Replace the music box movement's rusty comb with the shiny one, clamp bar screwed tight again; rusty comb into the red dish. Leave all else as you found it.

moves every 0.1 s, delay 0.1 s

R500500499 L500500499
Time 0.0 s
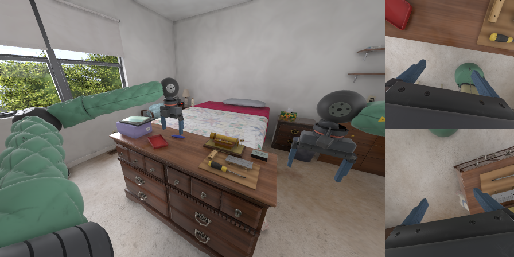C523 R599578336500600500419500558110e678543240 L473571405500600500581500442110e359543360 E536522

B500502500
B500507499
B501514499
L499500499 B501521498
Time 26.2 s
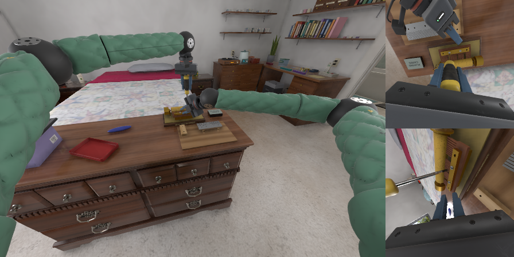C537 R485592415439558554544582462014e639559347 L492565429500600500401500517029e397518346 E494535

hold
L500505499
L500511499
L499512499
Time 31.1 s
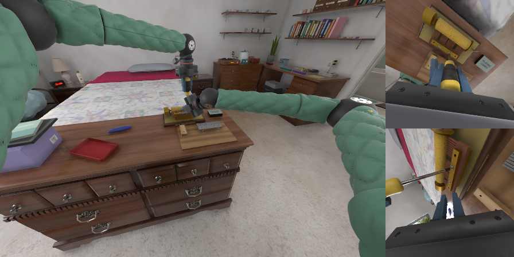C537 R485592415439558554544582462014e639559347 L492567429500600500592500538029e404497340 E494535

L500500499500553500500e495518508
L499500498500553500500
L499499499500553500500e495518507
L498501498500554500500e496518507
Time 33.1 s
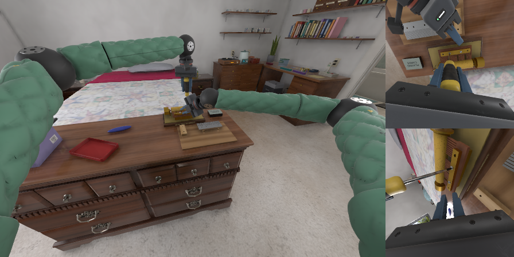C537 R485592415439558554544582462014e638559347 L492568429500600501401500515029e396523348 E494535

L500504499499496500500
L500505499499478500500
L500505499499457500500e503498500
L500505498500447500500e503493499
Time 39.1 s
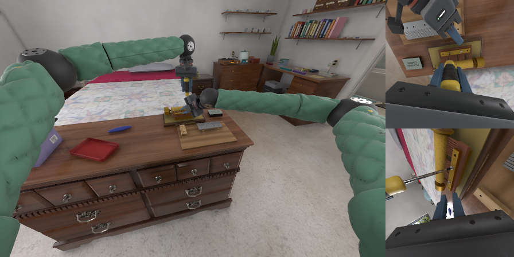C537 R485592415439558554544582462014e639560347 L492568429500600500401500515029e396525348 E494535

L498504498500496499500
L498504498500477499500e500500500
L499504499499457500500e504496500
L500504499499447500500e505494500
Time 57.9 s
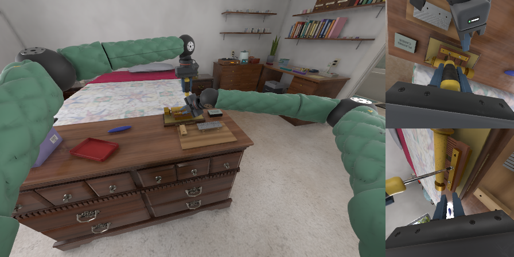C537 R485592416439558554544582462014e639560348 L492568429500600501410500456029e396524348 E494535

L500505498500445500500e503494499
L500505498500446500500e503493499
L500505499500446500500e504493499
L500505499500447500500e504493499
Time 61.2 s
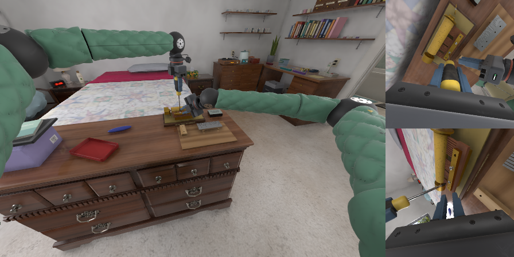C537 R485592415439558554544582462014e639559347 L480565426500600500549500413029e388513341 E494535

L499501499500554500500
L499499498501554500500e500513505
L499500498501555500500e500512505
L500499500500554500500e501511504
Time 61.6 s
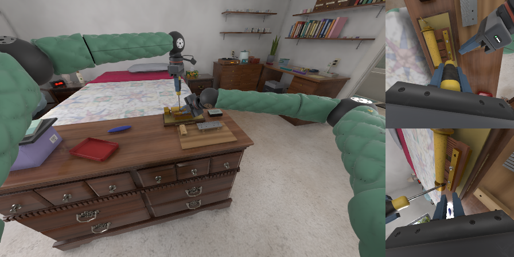C537 R485592415439558554544582462014e639559347 L480565426500600500471500404029e387518342 E494535

L500500500500555500500
L500501500500555500500e501512504
L499501499500555500500
L500499499500553500500e502511504
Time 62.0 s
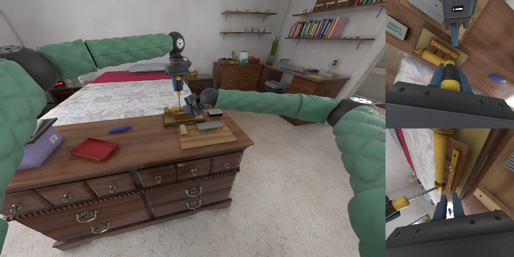C537 R485592415439558554544582462014e639559347 L480566426500600500410500456029e386523343 E494535

L500500499500549500500
L500499500500532500500
L500500499500512500500
hold
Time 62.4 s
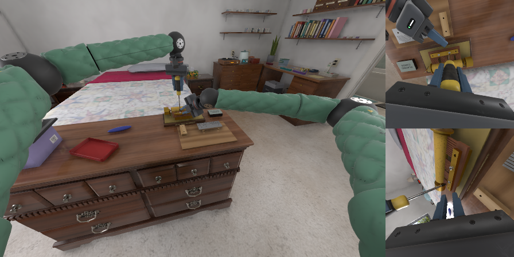C537 R485592415439558554544582462014e639559347 L480565427500600500402500521029e386526345 E494535

hold
L499505499e501502501
L499510499e500504501
L499510499e500505501
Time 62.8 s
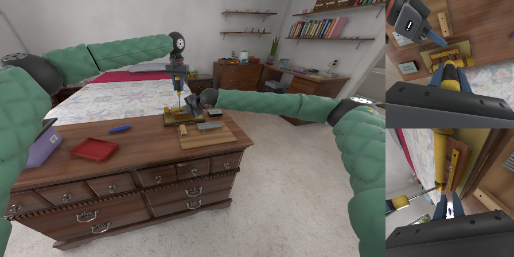C537 R485592415439558554544582462014e639559347 L481566427500600500403500523029e386527345 E494535

L499508499
L500505499
L500505499500500500500
hold
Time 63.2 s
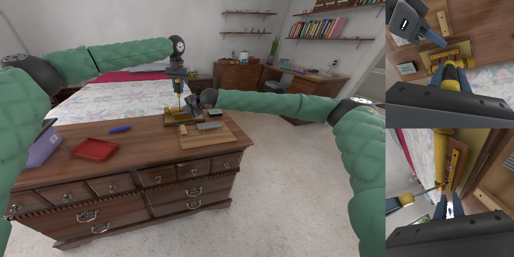C537 R485592416439558554544582462014e639559348 L480568427500600500403500523029e386527345 E494535

L499505499
L500505499500496500500
L500505499500477500500
L500505498500457500500e501498500
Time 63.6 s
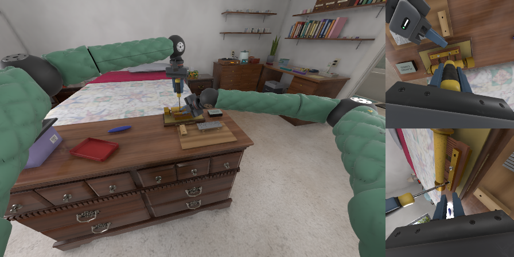C537 R485592416439558554544582462014e639560348 L481568427500600500401500517029e386527345 E494535

L498505498500448499500e500495499
L498504498500446499500e501494499
L499504498500445500500e502494499
L501504498500444501500e505493500
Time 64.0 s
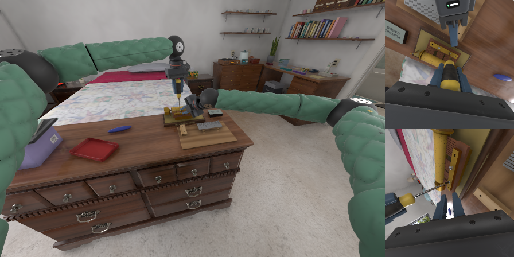C537 R485592416439558554544582462014e639560348 L480569427501600500417501444029e385524344 E494535

L499504500499445500500e505493500
L500504500499446500500e504493499
L499504499500446500500e503492499
L501504498501445501500e504491499
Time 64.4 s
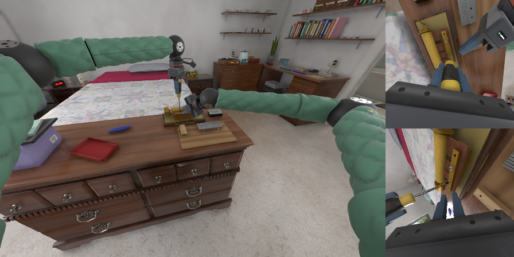C537 R485592416439558554544582462014e639560348 L480569427500600499484500401029e386520343 E494535

L499504499500445500500e504492499
L499504499500445500500e505491499
L499504499500446500500e505491499
L500504499500446501500e507490499
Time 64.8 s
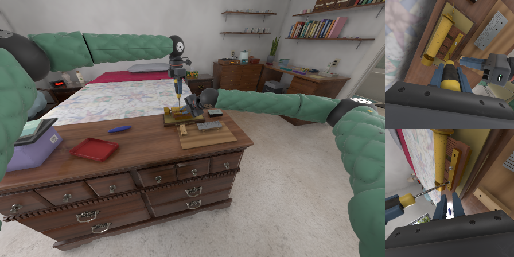C537 R485592416439558554544582462014e639560348 L480569426501600500561499421029e387515341 E494535

L500504499500445501500e507490499
L500504499500445501500e507490499
L499504499500445500500e507489499
L499504499500445500500e508488498
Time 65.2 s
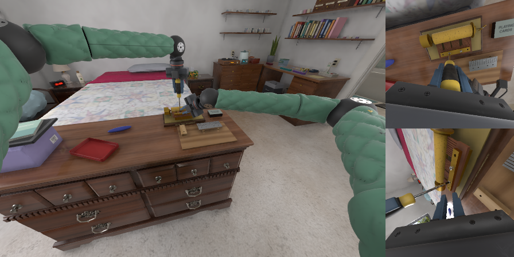C537 R485592416439558554544582462014e639560348 L481569427500600500600500490029e389509340 E494535

L499504499500446500500e509488498
L500504500499445501500e510488498
L500504500499445501500e511487498
L500504499500445501500e510487497
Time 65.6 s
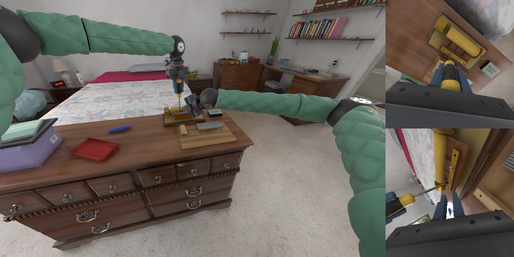C537 R485592416439558554544582462014e639560348 L481569427500600500576500565029e392503338 E494535

L498504499500445500500e509487496
L499504499500449500500e510487496
L498504498500469500500
L500504499500488501500
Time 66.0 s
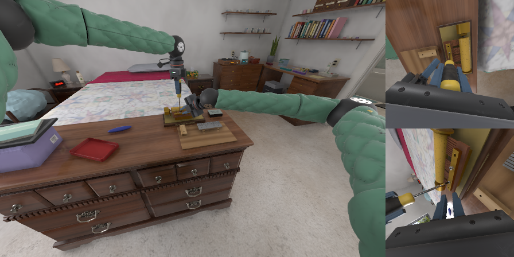C537 R485592416439558554544582462014e639560348 L481569427500600500511500599029e395495335 E494535

hold
hold
L498500498500503499500
L498496498500505499500
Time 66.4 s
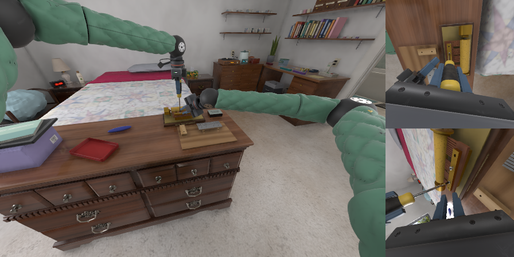C537 R485592416439558554544582462014e638560348 L481569427500600500507500600029e397494335 E494535

hold
L500497498500505501500
L500498499500523500500e500508505
L500499499500542500500
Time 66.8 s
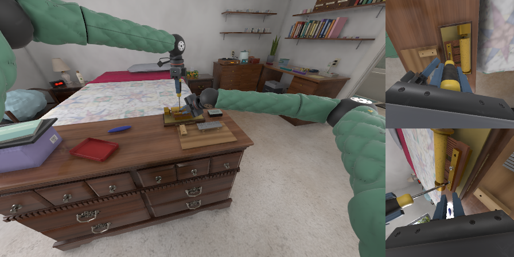C537 R485592416439558554544582462014e638559347 L481567427500600500525500597029e395495335 E494535

L499500499500551500500e493520508
L500501499500554500500
L500500499500554500500e494519507
L499501498500554500500
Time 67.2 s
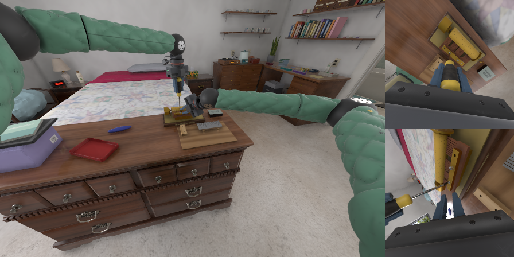C537 R485592416439558554544582462014e639559347 L481567427500600500580500559029e392501337 E494535

L499500498500554500500e495517506
L499500499500553500500
L500499498500553500500e497517506
L499500498500553500500e498515505
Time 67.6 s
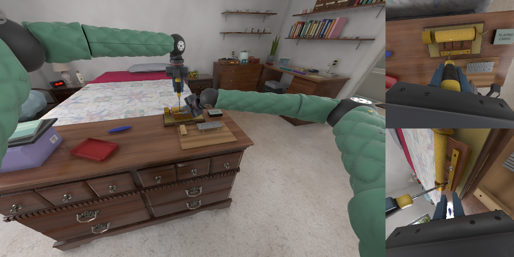C537 R485592415439558554544582462014e639560347 L481567426500600500599500483029e390508339 E494535

L499500499500553500500
L499500499500553500500e499515506
L499500499500554500500
L499500499500554500500e499514505
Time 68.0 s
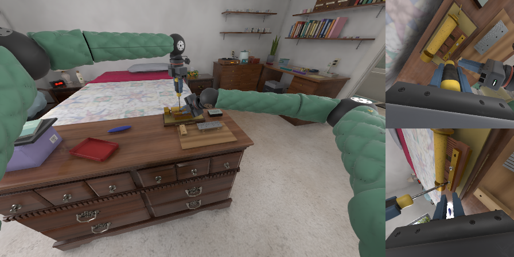C537 R485592415439558554544582462014e639560347 L481567426500600500557500418029e388514341 E494535

L499501499500554500500
L500499499500554500500e500512504
L499500499500553500500
L500499500500554500500e500512503
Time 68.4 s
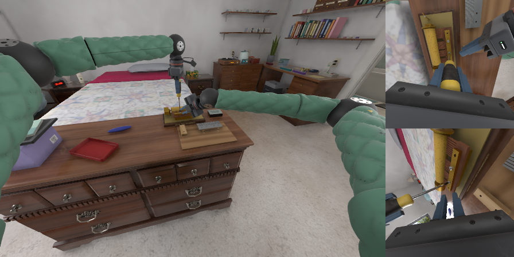C537 R485592415439558554544582462014e639560347 L480567426500600500480500402029e387519342 E494535

L499501499500553500500
L500500499500553500500e501512504
L500500500500554500500e501510503
L499499500500554499500
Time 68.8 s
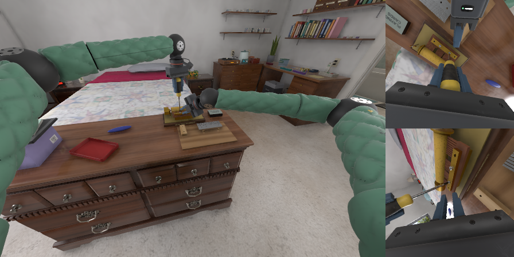C537 R485592415439558554544582462014e639560347 L480567427500600500416500446029e386524344 E494535

L500500499500553500500e500510502
L499501498501550500500
L500504497501532500500
L499508499500512500500
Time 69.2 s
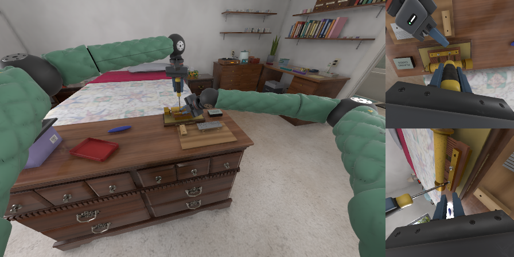C537 R485592415439558554544582462014e639559347 L480568426500600501401500517029e386527345 E494535

L500506499
L500505500499496500500
L498505500499477499500e501499500
L498505498500457499500e500495499
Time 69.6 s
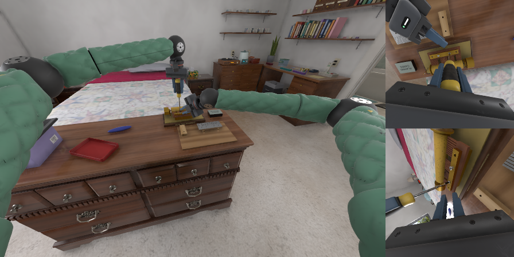C537 R485592416439558554544582462014e639560348 L480569427500600500401500516029e386529345 E494535

L499505498500447500500e501495499
L501505498500445501500e504494500
L501505499500446501500e504494500
L500505499500444500500e503495500
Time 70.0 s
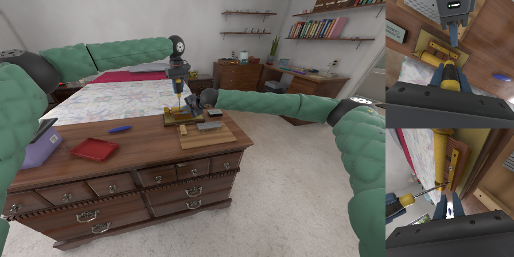C537 R485592416439558554544582462014e639560348 L480569426500600500418500443029e386525344 E494535

L499505499500444499500e502494499
L500505499500445500500e503493499
L499505499500445500500e504493500
L499505499500444500500e504491499
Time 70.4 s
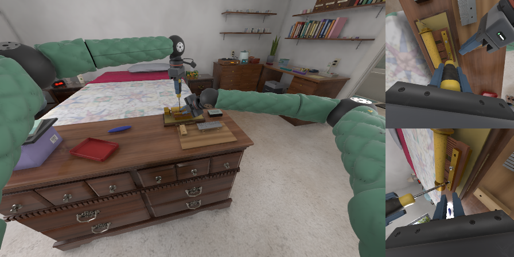C537 R485592416439558554544582462014e639560348 L480569426500600500484500401029e386521343 E494535

L499505499500444500500e504492499
L500505499500444501500e506490499
L500505499500445501500e506491499
L500505499500444501500e506491499
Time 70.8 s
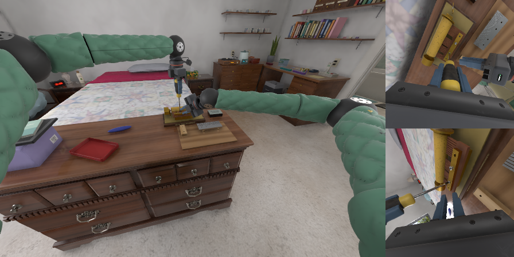C537 R485592416439558554544582462014e639560348 L481568426501600500561500421029e387516342 E494535

L499505499500444500500e505491499
L499505499500444500500e506490499
L499505499500444500500e507489499
L500505500499444501500e508489498
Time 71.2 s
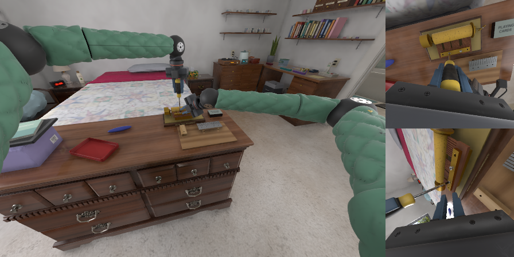C537 R485592416439558554544582462014e639560348 L481568426501600500599499489029e389510340 E494535

L498505500499444500500e509489499
L499505499500444500500e509488498
L500505499500444501500e510488498
L500505498500445501500e511487498
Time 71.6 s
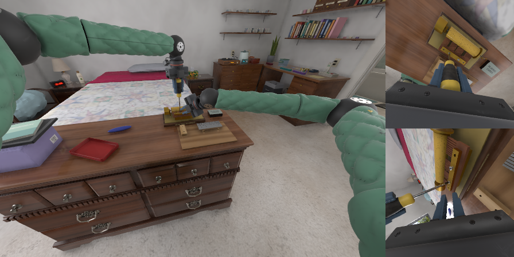C537 R485592416439558554544582462014e639560348 L481568427501600500576499565029e391504338 E494535

L499505498500445500500e509487497
L499505499500447500500e510488497
L499505500499467500500e509494500
L499505499
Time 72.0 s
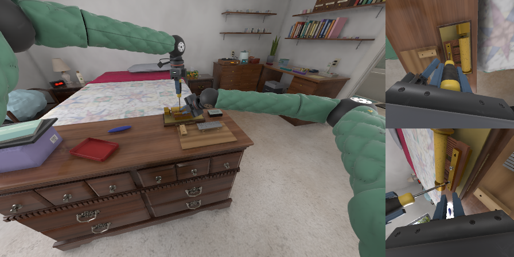C537 R485592416439558554544582462014e639559348 L481568427500600501511499599029e395496336 E494535

hold
L499505498500499500500
hold
hold
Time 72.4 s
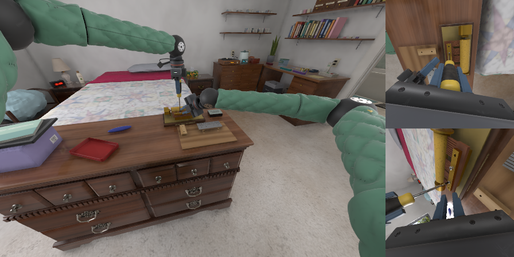C537 R485592416439558554544582462014e639559348 L481568427500600501507499600029e395495335 E494535

L499500500499502500500
L499496499499504500500
L499496498500503500500
L499497497501505500500
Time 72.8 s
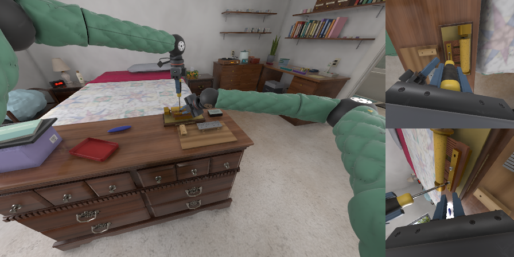C537 R485592415439558554544582462014e639559347 L481567427500600500511500599029e395495335 E494535

L499499499500523500500
L499500499500542500500e496516508
L500501499500551500500
L500499499500553500500e495518507
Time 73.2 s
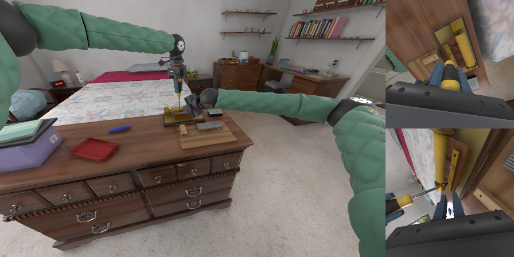C537 R485592416439558554544582462014e639559347 L481567427500600500551500586029e393499336 E494535

L499500498500554500500
L499499498500552500500e495517506
L500500498500554500500e497517507
L500500499500553500500e498516507
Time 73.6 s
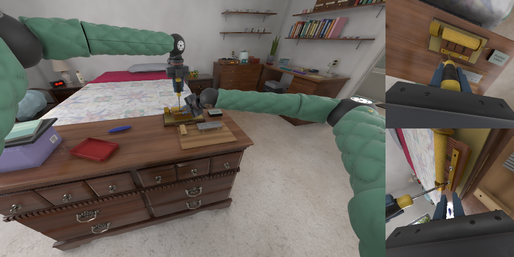C537 R485592415439558554544582462014e639559347 L481567426500600500597500524029e390506338 E494535

L499501499500554500500
L499500499500554500500e498516506
L499500499500554500500
L499499499500554500500e499514505
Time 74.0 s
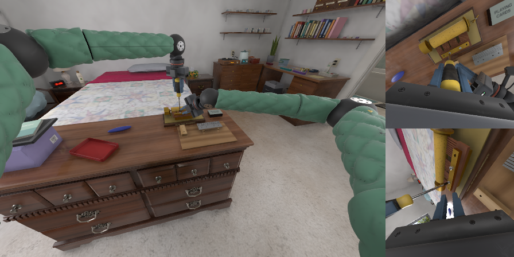C537 R485592415439558554544582462014e639560347 L481567426500600500584500446029e388512340 E494535

L498501499500553500500
L500500499500552500500e499514504
L499500499500553500500e500512504
L499500499500553500500
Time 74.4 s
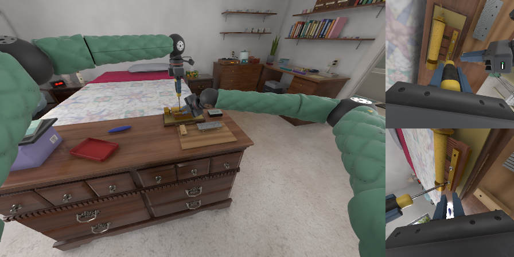C537 R485592415439558554544582462014e639560347 L480567426500600500510500400029e387519342 E494535

L500500499500553500500e500513504
L500500499500554500500
L500499499500554500500e501510503
L499500499501553500500
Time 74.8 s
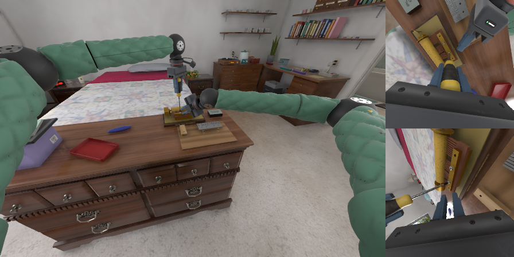C537 R485592415439558554544582462014e639560347 L480567426500600500443500418029e386522343 E494535

L500499498501554500500e500511503
L499500499500553500500
L499500500500554500500e502510504
L500501499500550500500
